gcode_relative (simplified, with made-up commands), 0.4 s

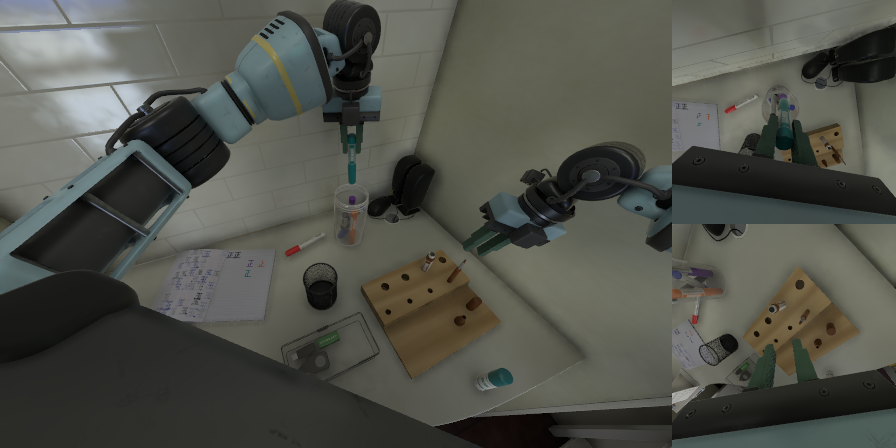R 531 -158 201, 0 31 -95, 17 -94 -30, 25. L 648 146 305, 12 -3 -99, 25 -97 5, 19. Base. Head 19 48. Camera 183 26 572, 63 22 -74, 32 -95 0

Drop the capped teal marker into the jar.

T1 G91 G1 X15.2 Y-4.8 Z-28.6 A-8.9 B-9.9 C11.1 S24.5
T2 G91 G1 X0.0 Y0.0 Z0.0 A0.2 B0.0 C0.0 S0.2
